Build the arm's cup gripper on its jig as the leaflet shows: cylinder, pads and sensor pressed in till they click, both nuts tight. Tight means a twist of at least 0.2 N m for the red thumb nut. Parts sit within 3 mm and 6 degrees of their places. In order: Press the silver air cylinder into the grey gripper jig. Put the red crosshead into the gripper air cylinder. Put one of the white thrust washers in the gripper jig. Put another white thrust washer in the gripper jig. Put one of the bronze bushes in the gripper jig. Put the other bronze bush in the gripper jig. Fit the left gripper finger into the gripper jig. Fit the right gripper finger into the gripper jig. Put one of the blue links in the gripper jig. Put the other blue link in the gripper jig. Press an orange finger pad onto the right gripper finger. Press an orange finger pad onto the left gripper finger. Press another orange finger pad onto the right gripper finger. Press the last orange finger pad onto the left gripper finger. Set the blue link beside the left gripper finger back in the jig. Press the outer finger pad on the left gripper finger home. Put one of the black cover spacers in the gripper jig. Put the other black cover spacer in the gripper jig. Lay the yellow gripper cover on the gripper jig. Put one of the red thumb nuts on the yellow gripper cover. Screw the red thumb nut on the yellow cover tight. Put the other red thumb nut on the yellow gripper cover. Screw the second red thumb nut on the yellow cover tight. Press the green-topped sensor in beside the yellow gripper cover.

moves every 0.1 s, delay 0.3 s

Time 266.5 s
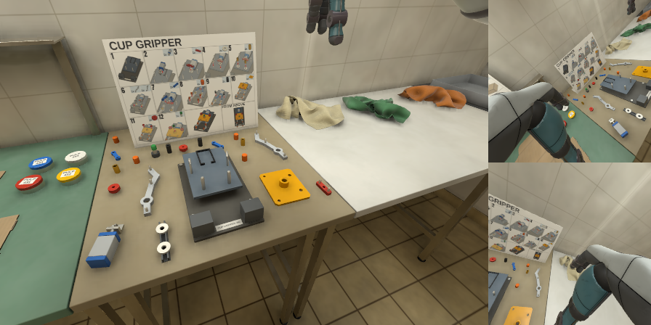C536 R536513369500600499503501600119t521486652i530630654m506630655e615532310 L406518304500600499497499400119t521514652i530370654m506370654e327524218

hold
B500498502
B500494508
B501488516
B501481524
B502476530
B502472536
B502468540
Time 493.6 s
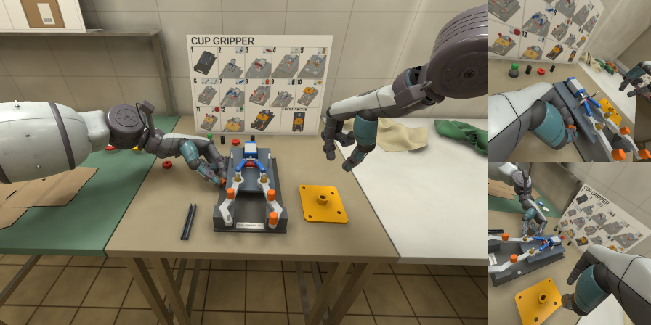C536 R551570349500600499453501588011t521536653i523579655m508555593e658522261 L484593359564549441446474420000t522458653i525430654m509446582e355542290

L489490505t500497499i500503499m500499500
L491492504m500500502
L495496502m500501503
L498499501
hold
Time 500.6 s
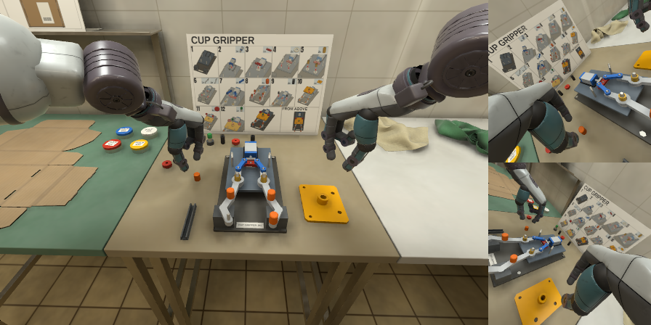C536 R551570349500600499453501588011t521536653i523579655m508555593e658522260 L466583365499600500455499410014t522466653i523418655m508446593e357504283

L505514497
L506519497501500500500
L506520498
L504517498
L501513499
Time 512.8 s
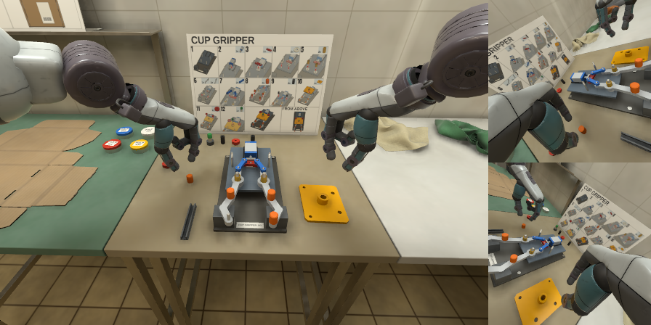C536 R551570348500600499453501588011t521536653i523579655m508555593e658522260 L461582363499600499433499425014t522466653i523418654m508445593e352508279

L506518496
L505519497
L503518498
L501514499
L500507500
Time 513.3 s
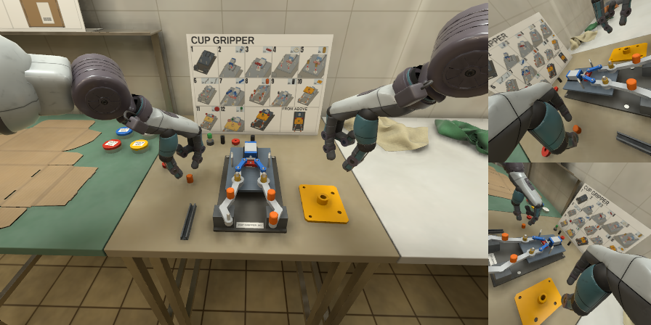C536 R551570349500600499453501588011t521536653i523579655m508555593e658522260 L463588362499600499433499426014t522466653i523418654m508445593e353509280

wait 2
Lt500499500
Lt500495500i500503500
hold
Lt500496500i500503500
Lt500497500i500503500
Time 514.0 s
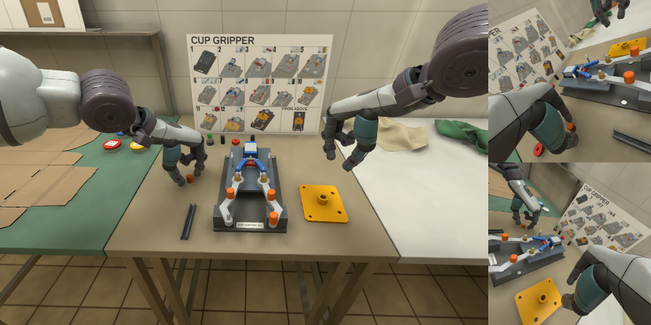C536 R551570349500600499453501588011t521536653i523579655m508555593e658522261 L464593362499600499433499426014t522466653i523418654m508445593e353511282

Lt499497500i500503500
Lt499497500i500504500
Lt500496500i501504500
Lt500496500i500504500
Lt501500500i500501500
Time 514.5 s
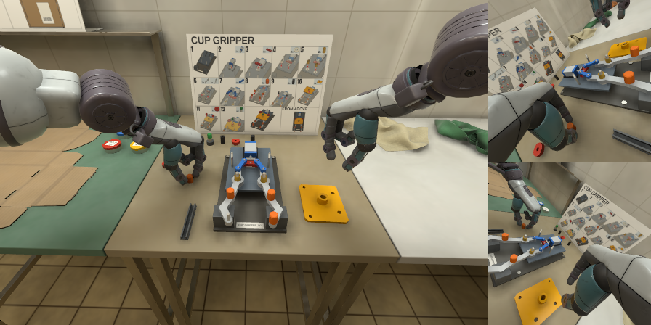C536 R551570349500600499453501588011t521536653i523579655m508555593e658522261 L464593362499600499433499426005t521459653i524423655m508445593e353511282

Lt500497499i500503499m500500499
Lt501493498i501507498m500501496
Lt501491497i501508497
Lm500500496
Lt500491498i501508498m500500496
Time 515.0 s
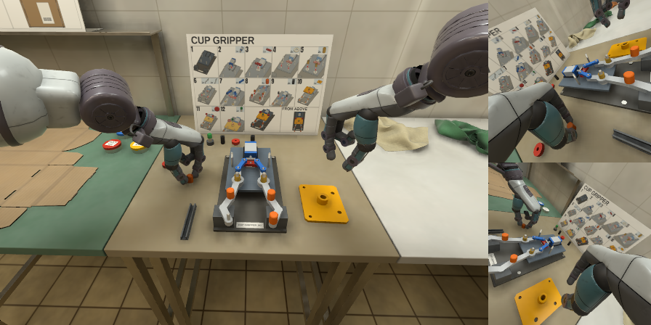C536 R551570349500600499453501588011t521536653i523579655m508555593e658522261 L464593362499600499433499426002t521458653i524425655m508445592e353511282

Lm500500496
Lt501492498m500500496
hold
L500497500m500500496
L500494500
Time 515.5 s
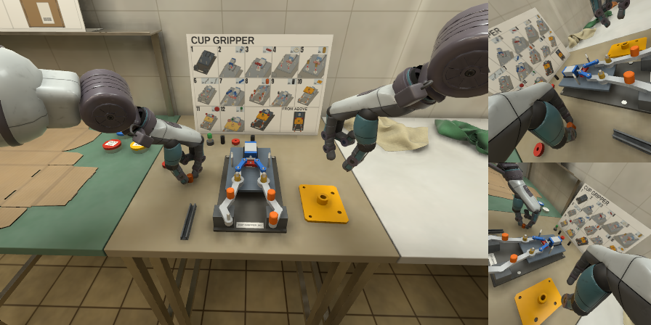C536 R551570349500600499453501588011t521536653i523579655m508555593e658522261 L464593362499600499433499426000t521456653i524426655m508446586e353511282

L500490500m500500496
L500487500
L500483500m500499498e499496497
L501479499e500494497
L504469494e500489495
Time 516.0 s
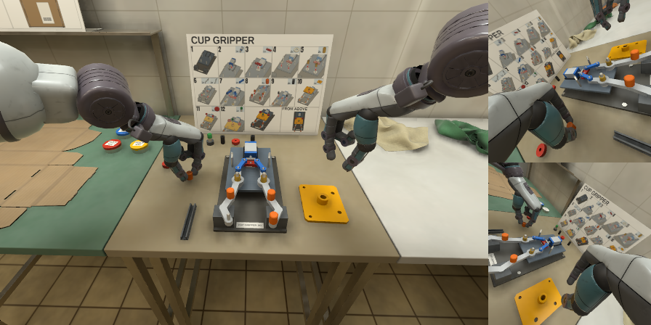C536 R551570349500600499453501588011t521536653i523579655m508555593e658522261 L464590362500600499433499425000t521457653i524426655m509446580e353510281

L508462487500498500500e499485492
L517468474500497500500e502483494
L525481462499496501500e505483498
L529492457499495501500e508484502
L530498456500494500500e510487505
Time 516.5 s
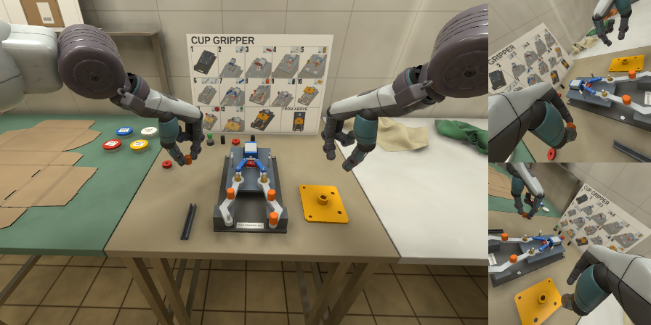C536 R551570349500600499453501588011t521536653i523579655m508555593e658522260 L466575358500600500435500424001t521456653i524426655m509445579e353505278

L531500456500494500500
L530501455499495500500
L529501457499495500500
L526502461500496500500e520485514
L517507474500497500500e515494513
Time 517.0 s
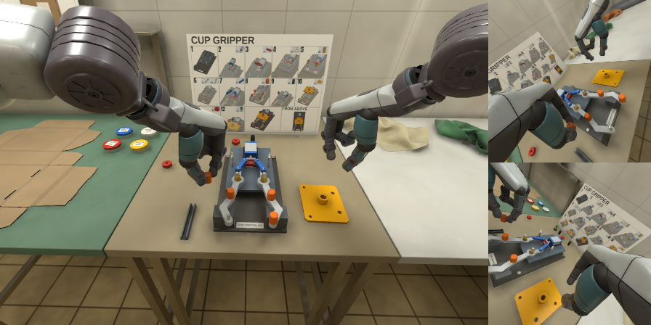C536 R551570349500600499453501588011t521536653i523579655m508555593e658522261 L482571335499600500443499418001t521456653i524426655m509445579e357496280

L508512488e509501510
L502510497
L501504499
hold
hold
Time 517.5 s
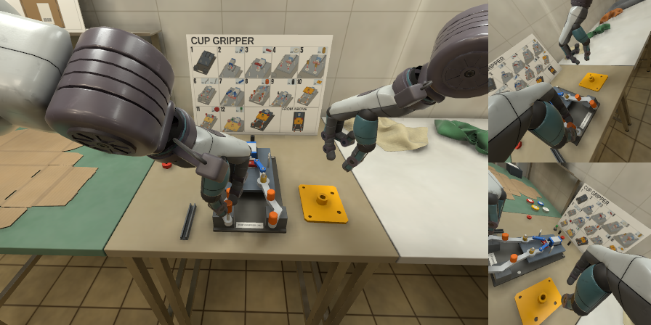C536 R551570349500600499453501588011t521536653i523579655m508555593e658522261 L491575320499600500448499415001t521456653i524426655m509445579e365491286

L499500500501500499500
L499501499502500498500
L499503499503500498500
L499504500
L500505500501500499500
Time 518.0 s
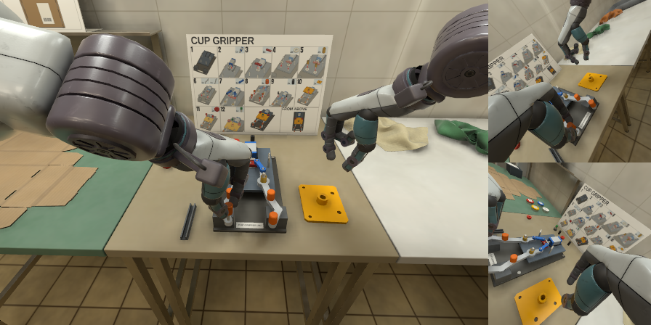C536 R551570349500600499453501588011t521536653i523579655m508555593e658522261 L491575320500600501447501415001t521456653i524426655m509445579e365491286

L500505500
L500504500
hold
hold
hold
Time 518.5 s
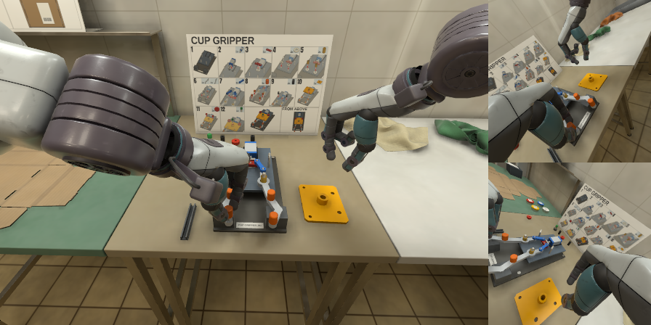C536 R551570349500600499453501588011t521536653i523579655m508555593e658522261 L491577320502600503447504415001t521457653i524426655m509445579e364494286

L500503500t502486496i502514495m500500501
L500505500t504479493i504521492
L500504500t504478492i504521492
Li504522492
Lm500500499
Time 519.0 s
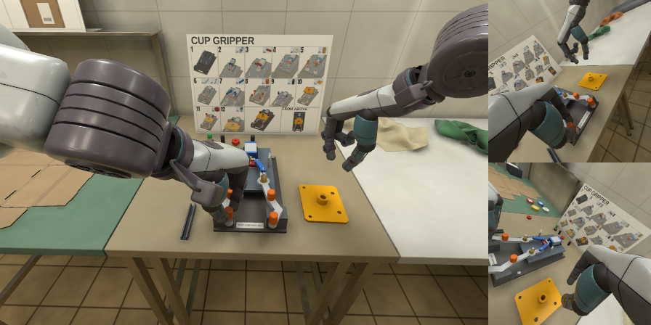C536 R551570349500600499453501588011t521536653i523579655m508555593e658522261 L492578320502600503447504415000t521456653i524427654m509445579e364494287

hold
hold
L500503501
L500506502
L500508503
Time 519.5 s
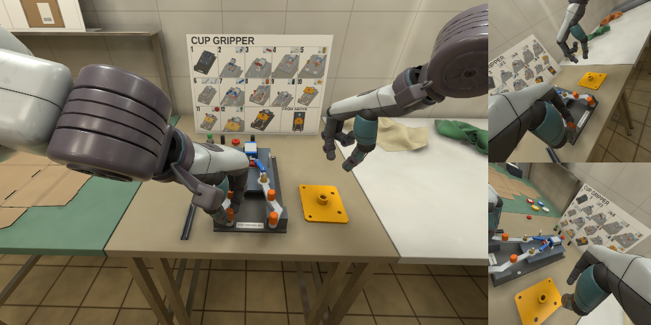C536 R551570349500600499453501588011t521536653i523579655m508555593e658522261 L492579320502600503447504415000t521455653i526427655m509445579e364495287

L500508503
hold
hold
L499506503
hold
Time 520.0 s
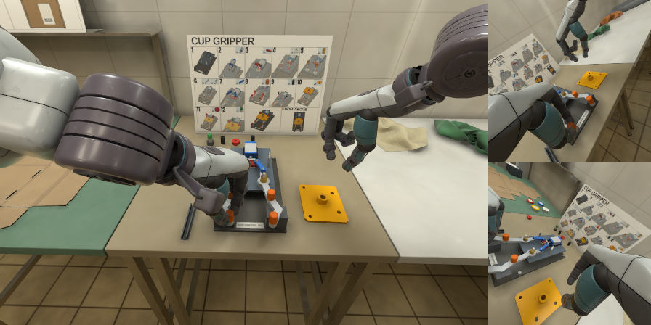C536 R551570349500600499453501588011t521536653i523579655m508555593e658522261 L492581321503600503447504415000t521457653i526428654m509445579e365496288

hold
L499507502t504477492i502519492
L499508502
hold
L499508502
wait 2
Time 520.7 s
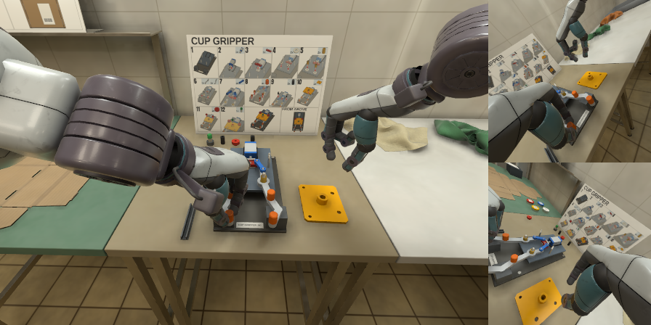C536 R551570349500600499453501588011t521536653i523579655m508555593e658522261 L492581321503600503447504415000t522457653i525429654m509445579e364496288

L499508502
hold
L500508502
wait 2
L499507502i503518494
hold
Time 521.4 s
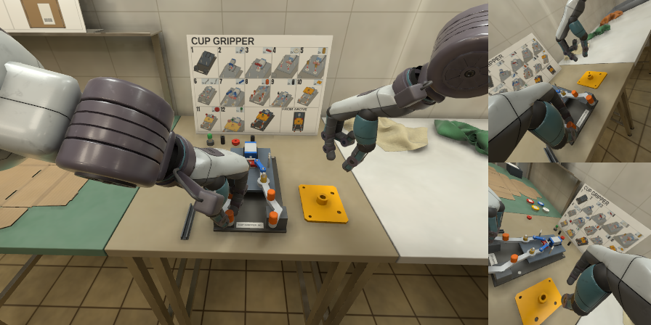C536 R551570349500600499453501588011t521536653i523579655m508555593e658522261 L492581321503600503447504415000t522457653i525429654m509445579e365496289

L499504500
L500502498
L500500498t504476491i502519492e500501500
L500498498e500502500
L500498499
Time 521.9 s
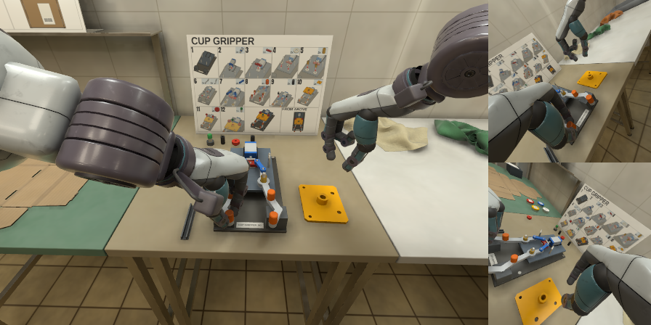C536 R551570349500600499453501588011t521536653i523579655m508555593e658522261 L491581321503600503447504415000t522457653i526428655m509445579e364496288

hold
hold
hold
hold
hold
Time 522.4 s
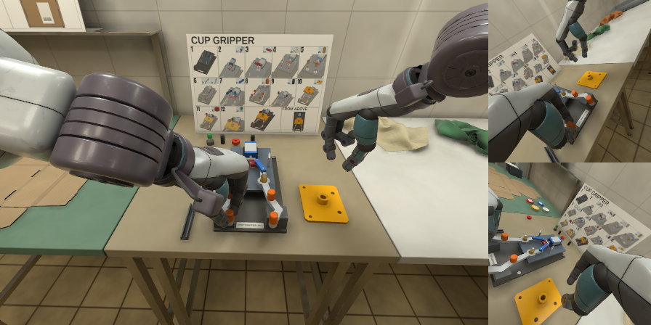C536 R551570349500600499453501588011t521536653i523579655m508555593e658522261 L492580320503600503447504415000t522456653i524427654m509445579e364496288

hold
L500502501
L500505502
L500507502
L500507503
L500509503
L499511504
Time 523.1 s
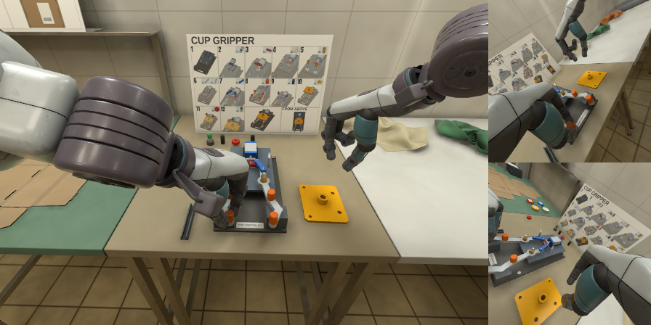C536 R551570349500600499453501588011t521536653i523579655m508555593e658522261 L492581320503600503447504415000t522456653i524428654m509445579e364496288

hold
Lt502476492i503519493
hold
hold
hold
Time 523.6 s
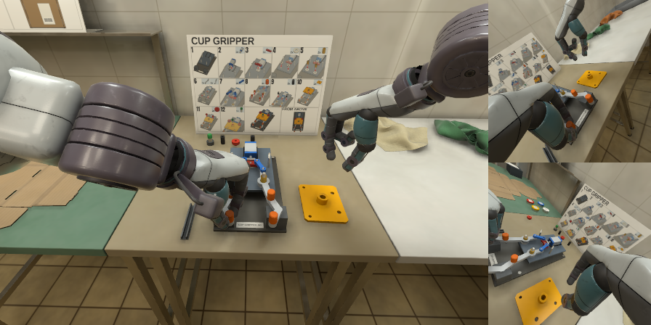C536 R551570349500600499453501588011t521536653i523579655m508555593e658522261 L492582321503600503447504415001t522458653i525429653m509445579e364497289

L499509502
L499510502
hold
hold
L499509503
hold
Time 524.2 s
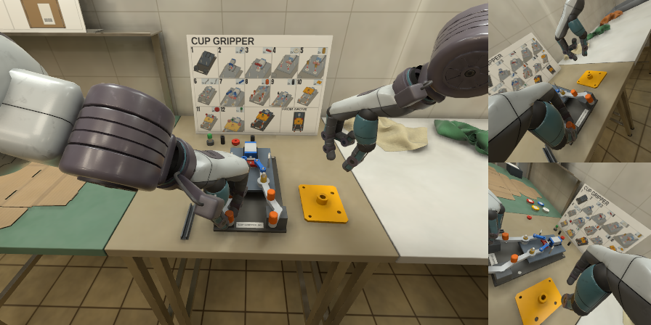C536 R551570349500600499453501588011t521536653i523579655m508555593e658522261 L492583321503600504447505415001t521459653i525430653m509445579e364497289

hold
L499506501
L499503499
L499500498
L499497498
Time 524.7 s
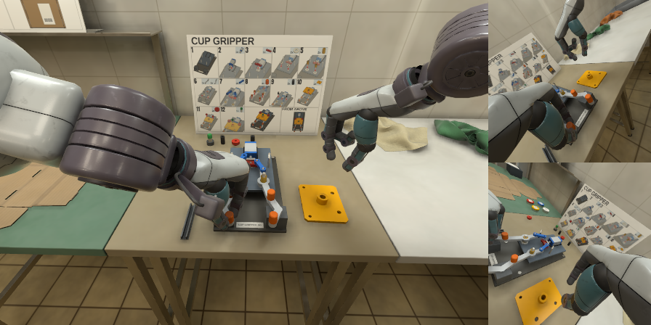C536 R551570349500600499453501588011t521536653i523579655m508555593e658522261 L492583321503600504447505415001t521459653i525431653m509445579e364497289

L499497498
Lt504477492i504521491
hold
hold
hold
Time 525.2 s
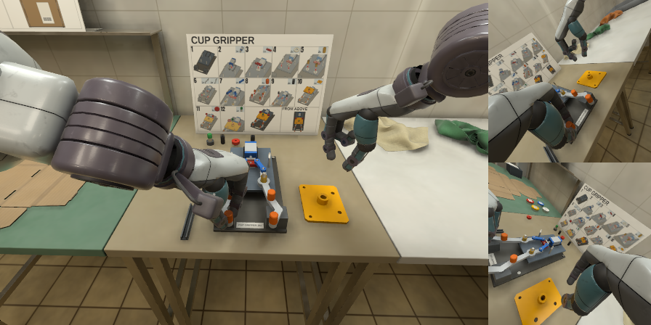C536 R551570349500600499453501588011t521536653i523579655m508555593e658522261 L491581320503600503447504415000t520457653i524429654m509445579e364496288

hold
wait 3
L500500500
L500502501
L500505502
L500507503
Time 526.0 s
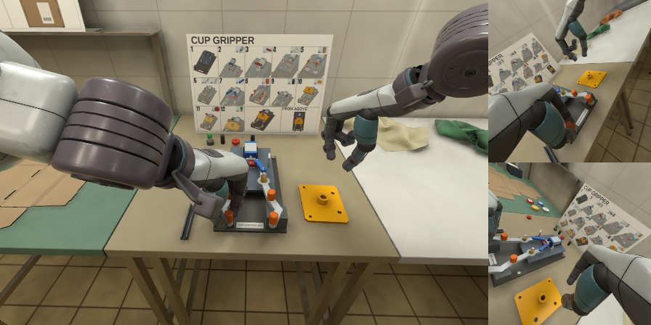C536 R551570349500600499453501588011t521536653i523579655m508555593e658522260 L491581320502600503448504415000t521457653i525429654m509445579e364496288

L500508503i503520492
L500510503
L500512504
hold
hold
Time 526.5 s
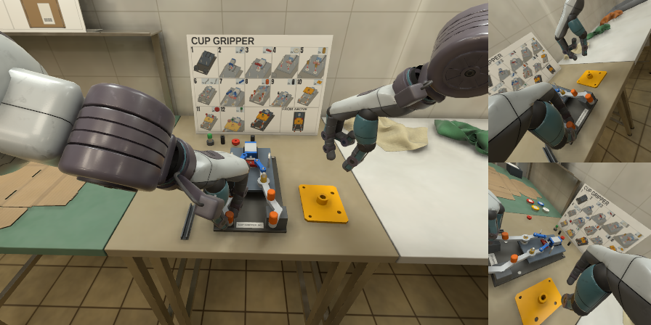C536 R551570349500600499453501588011t521536653i523579655m508555593e658522261 L492583321503600504447504415000t521458653i525430654m509445579e365497289

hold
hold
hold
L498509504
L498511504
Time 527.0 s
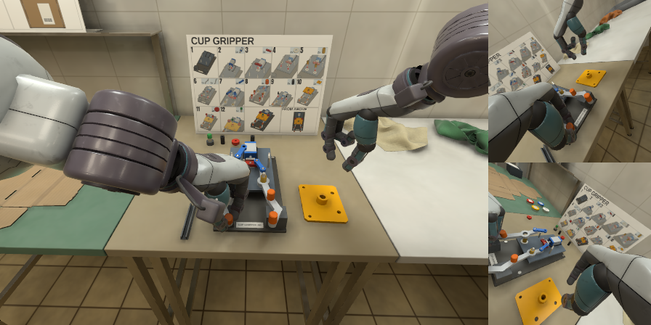C536 R551570349500600499453501588011t521536653i523579655m508555593e658522261 L492584321503600503447504415001t519460654i526432653m509445579e365497290

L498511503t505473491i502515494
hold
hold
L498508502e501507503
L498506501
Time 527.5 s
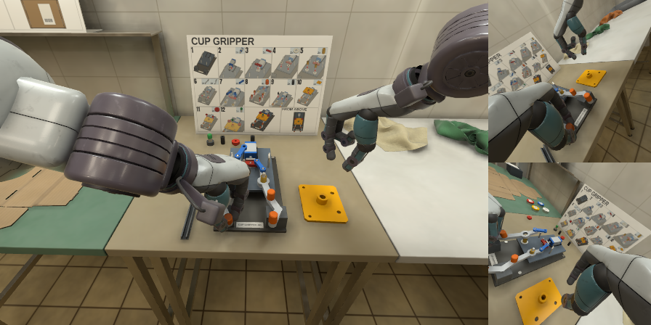C536 R551570349500600499453501588011t521536653i523579655m508555593e658522261 L492584321503600504447505415001t519461654i527433652m509445578e365498290

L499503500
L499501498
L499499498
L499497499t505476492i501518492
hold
